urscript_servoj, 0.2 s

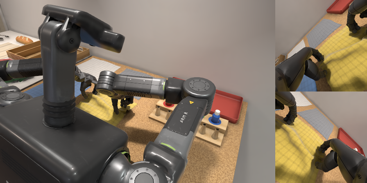R joints 110 2 -91 110 60 -94 102, 433 106 831, 1 0 -100, 99 10 1, 40, tips 15 19 124, 24 74 125, 6 74 125, -10 40 66, -22 39 60. L joints 91 83 -71 136 66 -70 50, 437 294 831, 0 0 -100, -99 11 0, 40, tips 15 -20 124, 23 -74 125, 6 -75 125, -10 -40 66, -22 -39 60. Torso joints 139. Base. Camera -100 -305 1380, 71 43 -56, 54 -84 3
servoj([1.9283, 0.0372, -1.5964, 1.9271, 1.0385, -1.6468, 1.7764]) # right
rq_move(148) # right
set_thumb([0.015, 0.019, 0.124]) # right
set_index([0.024, 0.074, 0.125]) # right
set_middle([0.006, 0.074, 0.125]) # right
set_ring([-0.010, 0.040, 0.066]) # right
set_little([-0.022, 0.039, 0.060]) # right
servoj([1.5899, 1.4489, -1.2452, 2.3700, 1.1504, -1.2290, 0.8672]) # left
rq_move(150) # left
set_thumb([0.015, -0.020, 0.124]) # left
set_index([0.023, -0.074, 0.125]) # left
set_middle([0.006, -0.075, 0.125]) # left
set_ring([-0.010, -0.040, 0.066]) # left
set_little([-0.022, -0.039, 0.060]) # left
set_torso([0.139])
set_base([0.000, 0.000, 0.0000])

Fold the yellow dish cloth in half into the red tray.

servoj([1.9227, 0.0345, -1.6279, 1.9297, 1.0238, -1.6268, 1.7953]) # right
set_thumb([0.014, 0.019, 0.124]) # right
set_index([0.024, 0.075, 0.125]) # right
set_ring([-0.011, 0.040, 0.066]) # right
set_little([-0.021, 0.040, 0.060]) # right
servoj([1.5600, 1.4543, -1.2640, 2.3748, 1.1064, -1.1967, 0.8821]) # left
rq_move(149) # left
set_thumb([0.015, -0.019, 0.124]) # left
set_index([0.024, -0.074, 0.125]) # left
set_ring([-0.010, -0.040, 0.067]) # left
set_little([-0.021, -0.039, 0.060]) # left
set_torso([0.138])
set_base([0.000, 0.000, -0.0002])
